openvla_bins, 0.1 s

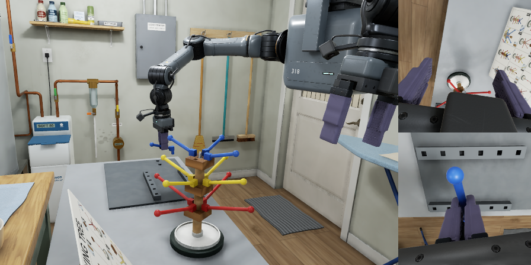R -145 56 1228, 2 96 27, -49 -23 84, 8. L 252 6 492, -19 95 25, -90 -6 -44, 94. Base. Camera 550, 4 -97 -24

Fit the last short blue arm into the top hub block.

126 124 110 128 122 128 1 128 128 128 128 128 128 255 128 128 128
